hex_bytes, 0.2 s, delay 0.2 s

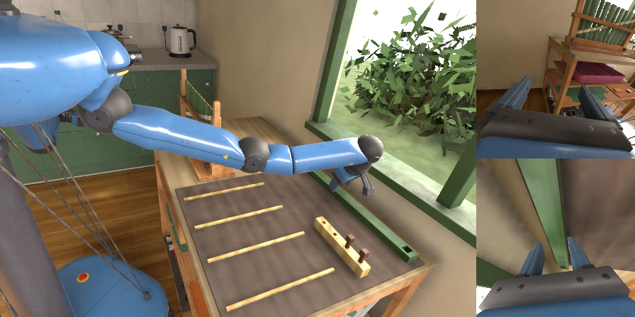R 386 533 756, 4 88 47, -89 24 -38, 48. L -646 595 1278, 98 14 10, 11 0 -99, 94. Base. Camera 589, 4 52 86, 100 -7 0

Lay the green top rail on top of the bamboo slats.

8218158488008008007DF800800800800800800000800800800
